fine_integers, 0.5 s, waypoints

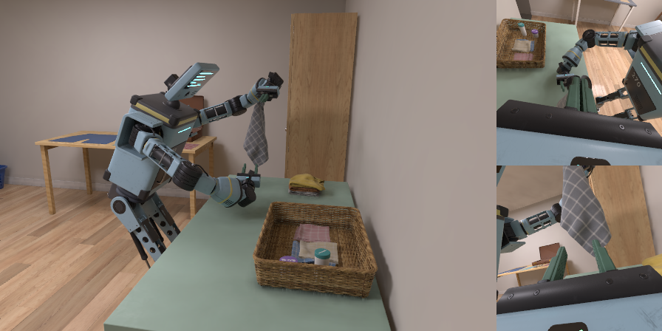R 514 -38 173, -7 89 45, 100 8 -1, 46. L 537 104 475, -22 -84 -50, -96 26 -1, 2. Base. Camera 824 -1708 622, -18 95 -25, 98 19 1
51406,-3842,17293,-8181,-8797,-13171,4556,53699,10433,47480,13287,-17445,7766,200,0,0,0

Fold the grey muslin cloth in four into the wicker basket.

51344,-3866,17269,-8193,-8778,-13192,4562,53674,10335,47416,13296,-17474,7727,67,2,-5,1
